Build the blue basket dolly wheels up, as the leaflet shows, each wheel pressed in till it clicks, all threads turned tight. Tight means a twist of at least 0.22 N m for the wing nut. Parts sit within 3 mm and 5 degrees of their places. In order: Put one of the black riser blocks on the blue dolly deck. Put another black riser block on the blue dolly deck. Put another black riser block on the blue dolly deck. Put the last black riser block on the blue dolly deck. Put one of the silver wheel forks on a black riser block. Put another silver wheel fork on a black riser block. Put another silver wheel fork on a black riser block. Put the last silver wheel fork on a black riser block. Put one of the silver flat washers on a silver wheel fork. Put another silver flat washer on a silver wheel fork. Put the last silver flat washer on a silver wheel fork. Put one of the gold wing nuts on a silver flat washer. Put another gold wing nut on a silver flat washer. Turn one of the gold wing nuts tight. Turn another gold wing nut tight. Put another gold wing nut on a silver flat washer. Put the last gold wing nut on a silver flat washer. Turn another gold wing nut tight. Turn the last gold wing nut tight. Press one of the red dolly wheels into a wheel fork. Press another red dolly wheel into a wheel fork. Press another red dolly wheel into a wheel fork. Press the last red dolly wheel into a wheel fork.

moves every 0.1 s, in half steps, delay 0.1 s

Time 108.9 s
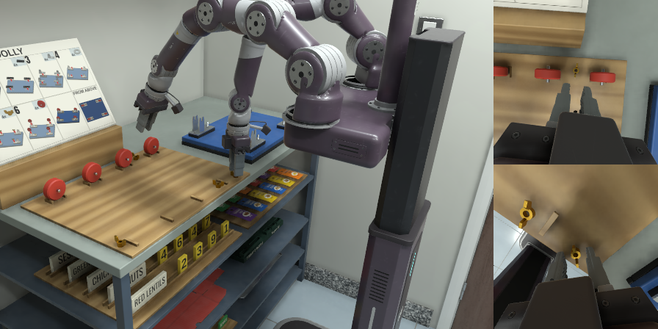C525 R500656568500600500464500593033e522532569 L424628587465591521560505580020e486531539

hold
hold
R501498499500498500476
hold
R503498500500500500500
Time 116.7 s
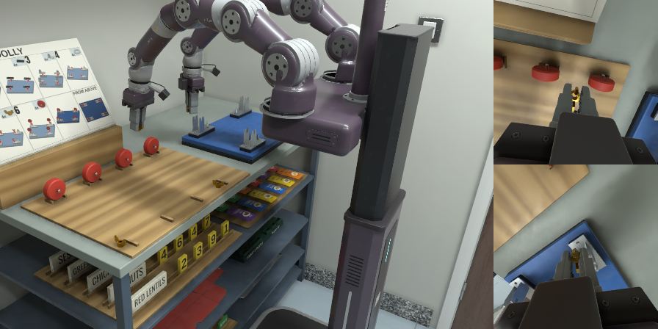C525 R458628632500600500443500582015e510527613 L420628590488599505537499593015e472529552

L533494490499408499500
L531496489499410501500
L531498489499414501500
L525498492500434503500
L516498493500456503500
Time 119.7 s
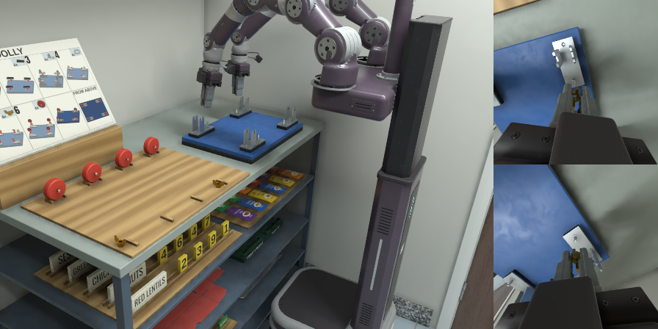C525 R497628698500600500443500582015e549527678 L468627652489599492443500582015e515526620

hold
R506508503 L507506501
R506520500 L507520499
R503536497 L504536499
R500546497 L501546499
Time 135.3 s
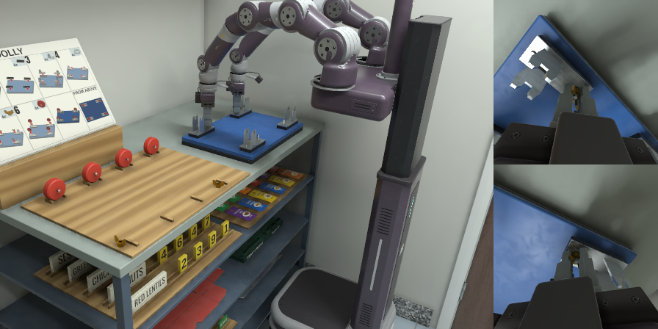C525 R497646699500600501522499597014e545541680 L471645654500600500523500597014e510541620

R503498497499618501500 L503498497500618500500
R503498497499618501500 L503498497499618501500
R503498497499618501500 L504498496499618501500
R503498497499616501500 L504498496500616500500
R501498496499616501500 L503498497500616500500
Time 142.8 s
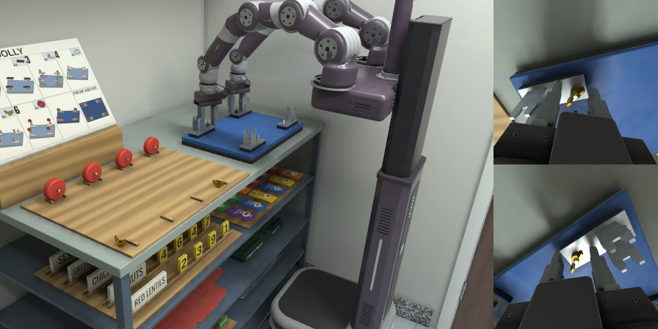C525 R498647698500600500557500582043e545541680 L471646654500600500558500582043e510541620

R501498499500382500500 L503498500500382500500
R501498499503384500500 L503498500500384500500
R501498499503384500500 L503498497500384500500
R503498500500384500500 L503498497501384501500
R503498500500384500500 L501498499501384501500
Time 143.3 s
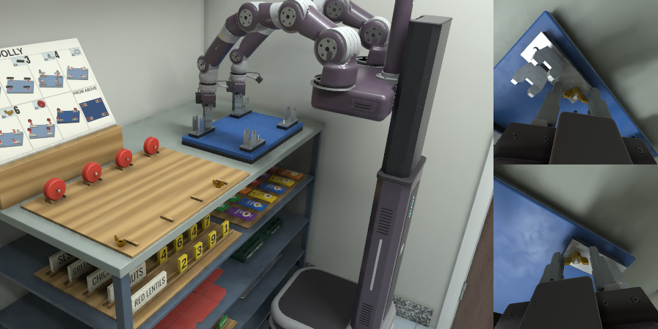C525 R498647699500600500451500587043e545541680 L471646654500600500452500587043e510541620

R501498499503390500500 L501498499500392500500
R501498499503432500500 L501498499500432500500
R501498499500478500500 L501498499500476500500
hold
hold
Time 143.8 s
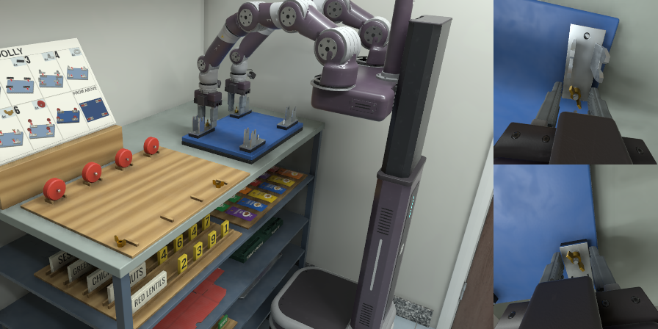C525 R497647699500600500414500550043e545541680 L471646654500600500414500551043e510541620

hold
hold
hold
L504498499
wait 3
R501498499500550500469 L501498499500550500469
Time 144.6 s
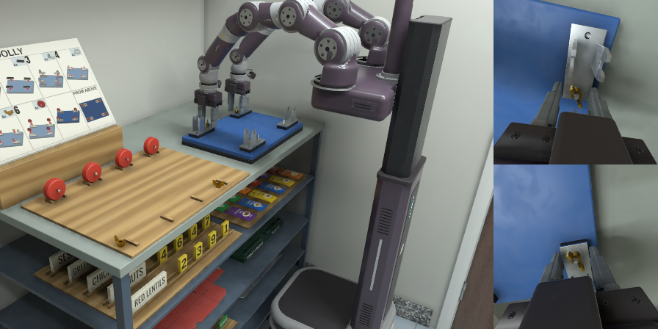C525 R497647699500600500417500555040e545541680 L471646654500600500417500556043e510541620

R501498499500600500500 L503498497500600500500
R501498499499616501500 L503498497500616500500
R504496501499616501496 L504498496500616500496
R504496501499618501500 L504498496500618500500
R506496500499618501500 L504498496500616500500
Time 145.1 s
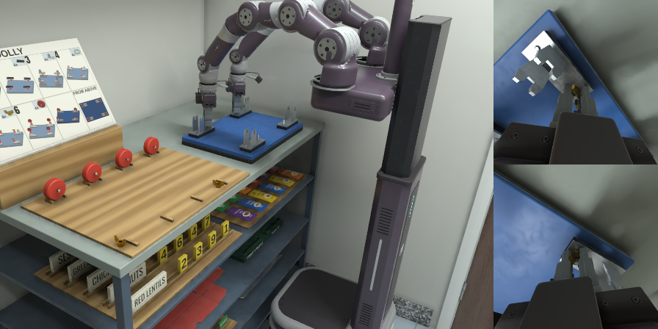C525 R497647698500600500501500600014e545541680 L471646654500600501502499600014e510541620

R504496499499616501500 L504498496499616501500
R504496499497618500500 L504498496499618501500
R506496497497618500500 L504498496499618499500
R504496496499618501500 L504498496499616499500
R504496496499618501500 L504498496499618501500
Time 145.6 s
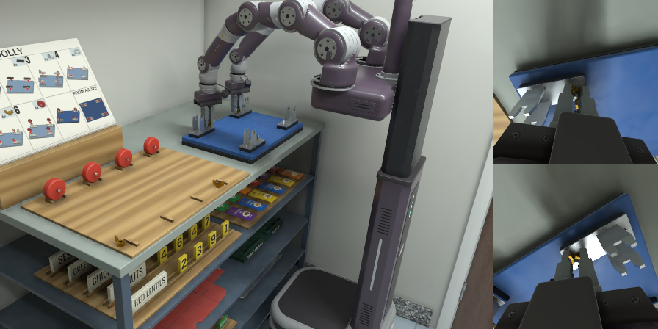C525 R497647699500600500595500532014e545541680 L471646654500600500595500532014e510541620

R503496494499618501500 L504498496499618501500
R501496496499616501500 L504498496500616500500
R501496496499600501529 L504498496500600500529
R501496496500518503500 L504498496500518500500
R500496497501430501500 L504498496500430500500
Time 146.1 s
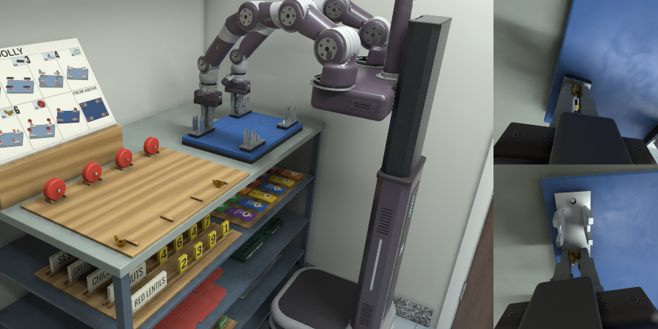C525 R498647699500600500594500466043e545541680 L471646654500600500594500465043e510541620

R500498497500390500500 L501498499500390500500
R500500500500382500500 L500498500500382500500
R501500501500384500500 L500498500500382500500
R503498500501384499500 L501498499500384500500
R503498497501382499500 L503498497500382500500
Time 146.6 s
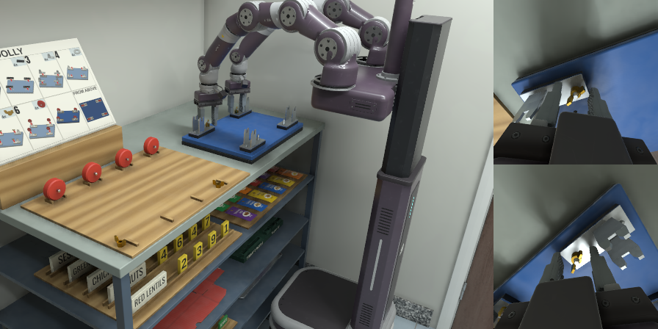C525 R497647699500600500566500575043e545542680 L471646654500600500567500575043e510541620

R503498497500382500500 L503498497500382500500
R501498499500384500500 L503498500500384500500
R501498499501384501500 L501498501500384500500
R501498499501382501500 L501498499501384501500
R503498500501382499500 L503498497501382501500
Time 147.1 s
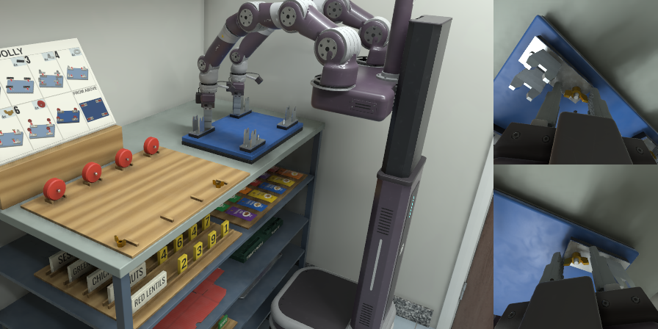C525 R497647698500600500471500596043e545541680 L471646654500600500472500596043e510541620

R503496500501384499500 L503498497500382500500
R501498499501400501469 L501498499500400500469
R501498499501482501500 L501498499500482500500
R503498497500570500500 L503498500500572500500
R500496500500612500496 L506500497500612500496
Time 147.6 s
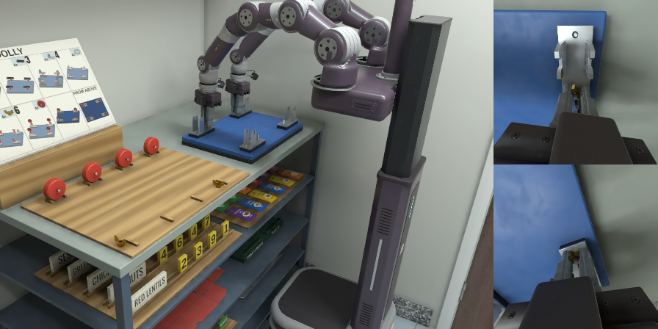C525 R498647698500600500447500585014e545541680 L471646654500600500447500585014e510541620

R501496499500618500500 L506500497500618500500
R501496499499618501500 L506500497499620499500
R501496499499618501500 L506500497499620499500
R501496499499618501500 L506500494499620499500
R501496499499618501500 L506500494499620499500
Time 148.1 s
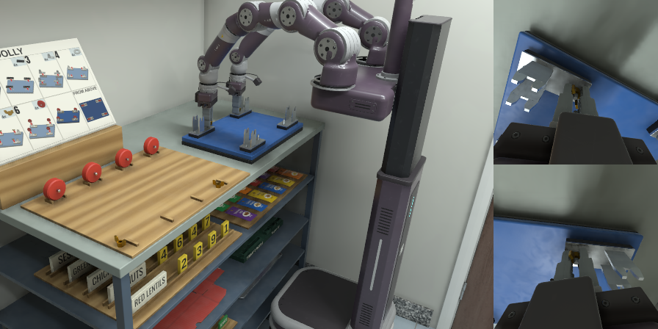C525 R498647699500600500544500590014e545542680 L471646654500600500544500590014e510541620

R501496499499618501500 L506500494499620499500
R501496499499616501500 L506500494499618499500
R501496499499616501500 L506500494497620500500
R501496499500618503500 L506500494499620501500
R501496499501618501500 L506500494500620500500
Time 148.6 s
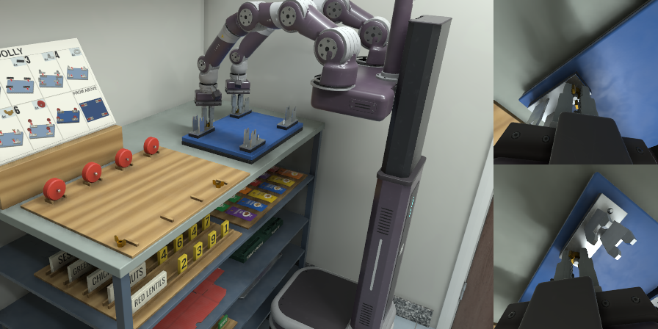C525 R498647699500600500600500499014e545541680 L471646654500600501600500500014e510541620

R501496499499608501500 L504500493497610500500
R501496499499568501500 L503500494497570500500
hold
hold
hold
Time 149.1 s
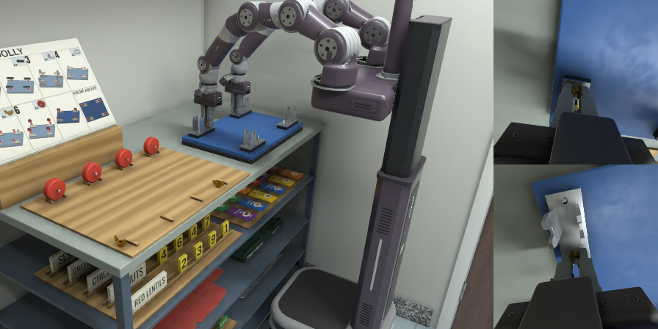C525 R498647699500600500586500450014e545542680 L471646654500600500586500450014e510541620

hold
R501496499501450501529 L504500496500452500529
R501496499501400501500 L504500496500402500500
R503498497501384499500 L503498497500386500500
R501500499501384499500 L501496499500384500500
R501500499500384500500 L501498499500382500500
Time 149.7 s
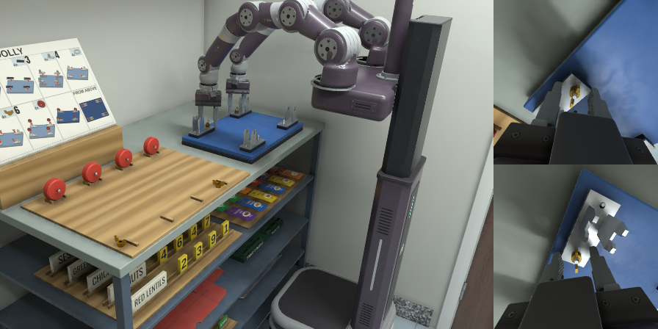C525 R497647698500600500596500529043e545542680 L471646654500600500596500528043e510541620

R503498500500384500500 L501498499500384500500
R503498500501382499500 L501498499500384500500
R503498497501384499500 L501498499500384500500
R503498497500384500500 L501498499500382500500
R503498500500382500500 L503498500500382500500
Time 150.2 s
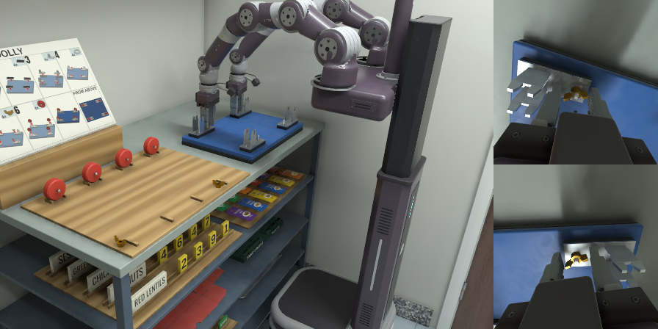C525 R497647698500600500516500599043e545542680 L471646654500600500516500599043e510541620

R503498500501384501500 L504498499500384500500
R501498499501384501500 L503498497501384501500
R501498499501382499500 L501498499501382501500
R501498499501398499469 L501498499500398500469
R501498499500478500500 L501498499500478500500
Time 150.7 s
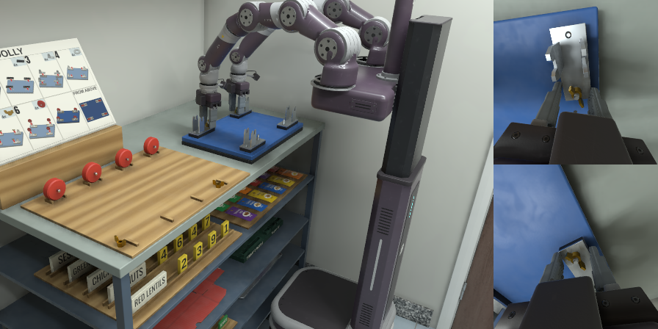C525 R497647699500600500420500560025e545542680 L471646654500600500420500561022e510542620

R501498499500562500500 L501498499500562500500
R503496503500598500500 L506500497500598500500
R503496503500598500495 L506500497500598500496
R504496501500564500500 L506500497499564499500
R504496501500526500500 L506500497499526499500
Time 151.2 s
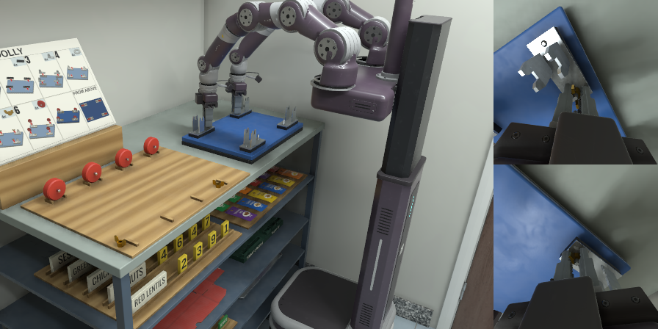C525 R497647698500600500472500596015e545542680 L471646654500600500472500596015e510541620

hold
hold
R504496501500508500527 L506500497500508500527
hold
hold
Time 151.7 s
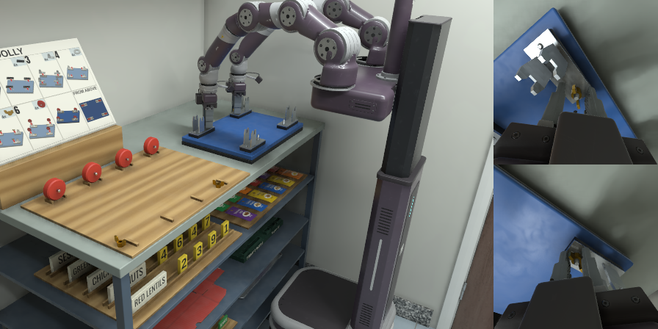C525 R497647699500600501475499597042e545541680 L471646654500600500476500597042e510541620

hold
R501496499 L501496499
R501480499 L500482497
R503460497 L501464499
R508430497500502500500 L503438497
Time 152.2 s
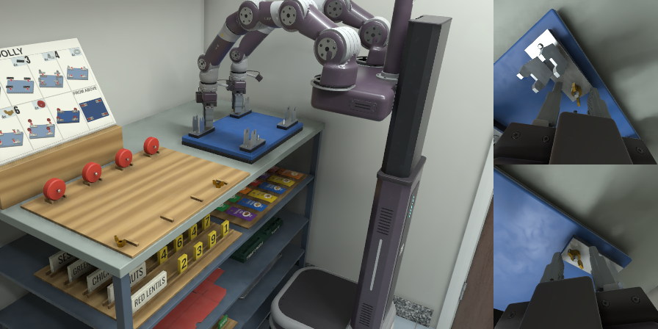C525 R498641698500600501477499597042e546538679 L471641654500600500477500597042e511538620

R521412493500508500490 L504422490500504500496
R552432479499526499500 L503430460500520500500
R584464468499544499491 L502452431499536499494
R598486462500550500500 L502476414499546499500
R596496461499550499496 L503492404499550499494
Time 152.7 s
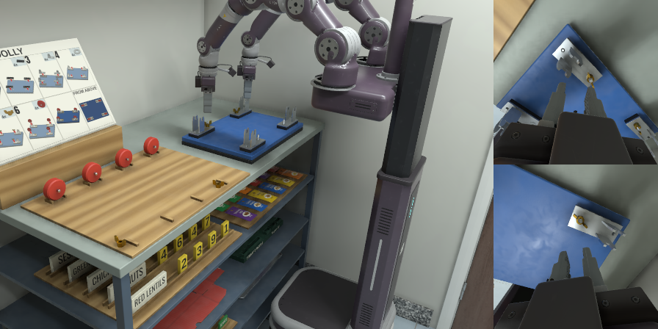C525 R513629693499600501505499600023e555517676 L471628641500600501501499600032e512522611

R576500469499540499500 L502498402500552500500
R552500482499526499500 L502500402499552501495
R527500490499514499500 L502500405497550500500
L503500412497546500500
L503498432500536500500
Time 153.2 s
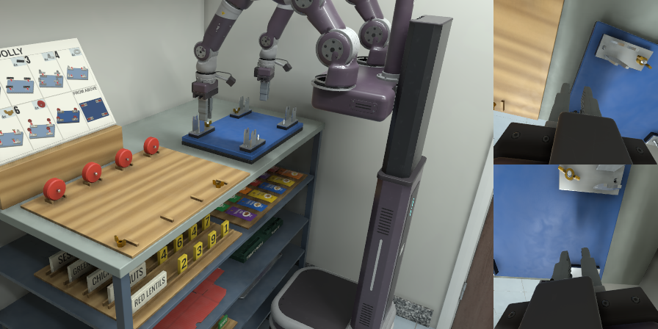C525 R525629688500600500526500596019e560512674 L471628615500600500546500589021e510515597

L503498455500524500500
R503498500 L503500477497512500500
hold
hold
hold
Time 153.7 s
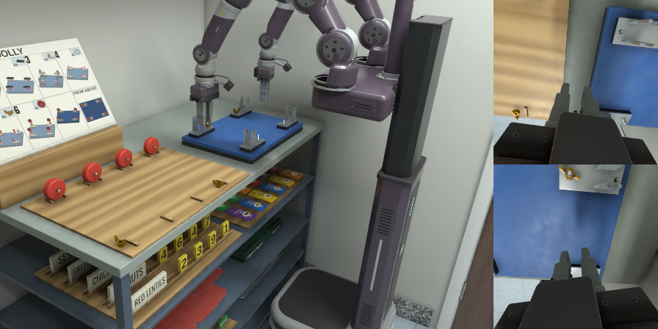C525 R525629688500600500526500596019e560512674 L471628609500600500556500583021e510514594

hold
B499504500
B497511500
B495518500
B493525500
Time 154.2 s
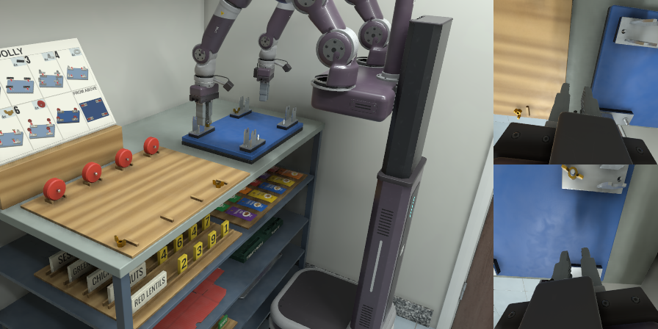C525 R524629683500600500526500596019e559512670 L470628604500600499556501583021e508514589

B491532500
B490538500
B488543500
B486549501
B485554501
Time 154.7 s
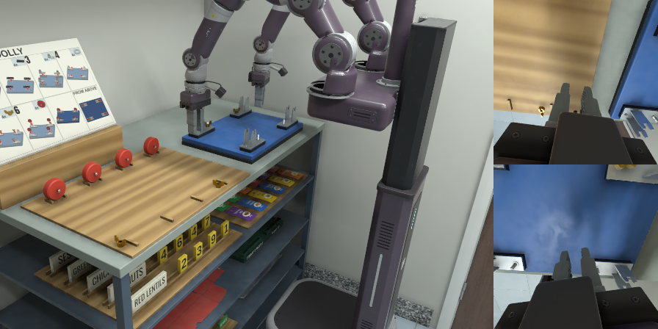C525 R517629659500600500526500597019e553512648 L464628580500600500556500583021e503514567

B484558500
B483562500
B482564500
B481567500
B481567500
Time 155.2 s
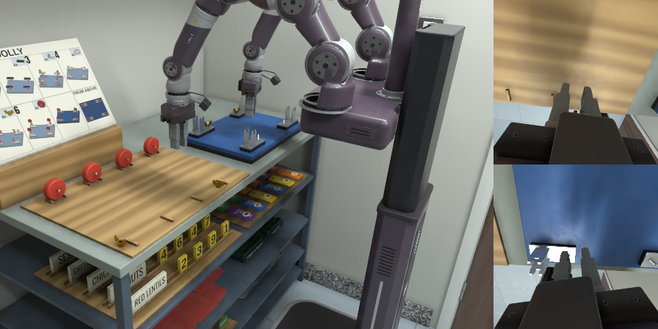C525 R508629623500600500526500597019e543512613 L454628544500600500556500583021e493514532

B481568501
B482567501
B482565500
B482563500
B483561500
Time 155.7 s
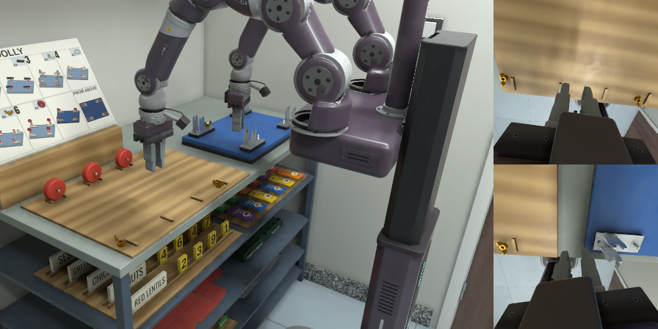C525 R498629586500600500526500597019e534512576 L444628507500600500556500583021e484514495

B484558501
B485553501
B487547500
B489542500
B490537500
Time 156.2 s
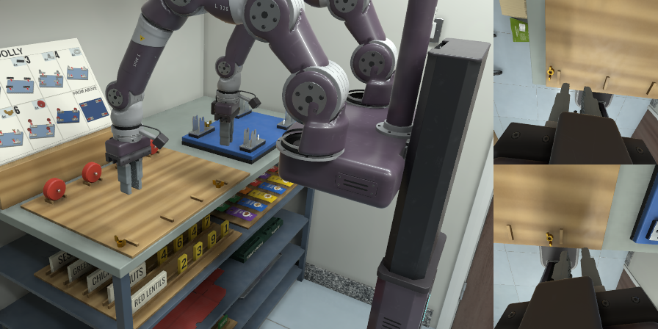C525 R491629561500600500526500597019e526512548 L438628481500600500556500583021e476514467

B492530500
B494523500
B495516500
B497509500
hold
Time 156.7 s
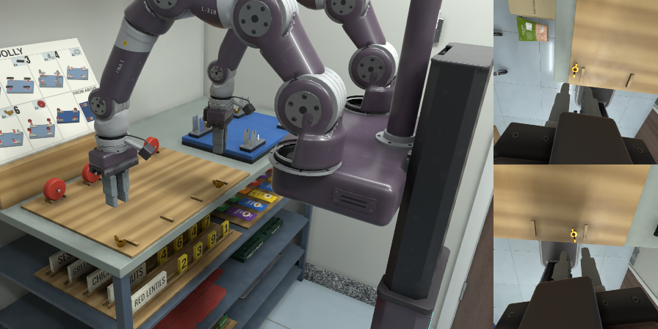C525 R488629549500600500526500597019e523512536 L435628470500600500556500583021e473514455

hold
hold
hold
hold
R503514497 L503514497
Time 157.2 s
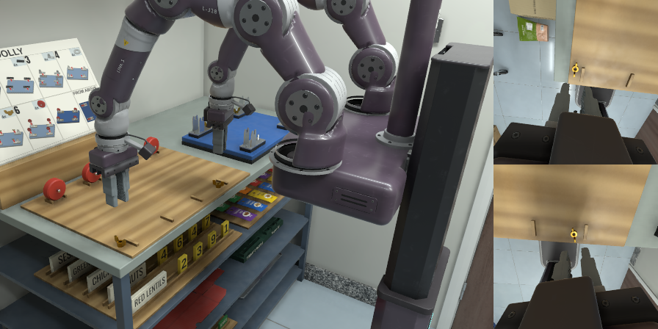C525 R488629550500600500526500597019e523512536 L435628470500600500556500583021e473514455

R503536497500498500500 L503534500
R501564499 L501562501
R500582497500498500500 L500582500
R500582497 L500582500
R501568499501498501500 L501568499
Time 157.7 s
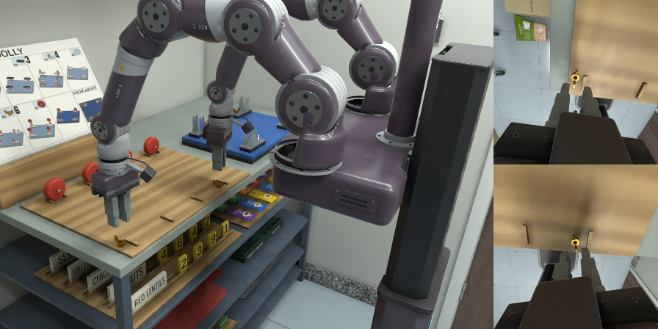C525 R488646549501600500524500597019e516526538 L434646470501600500556500583021e467528457

R504546499 L504546499
R504526499 L504524499
R504512499 L503510500
L503502500
hold
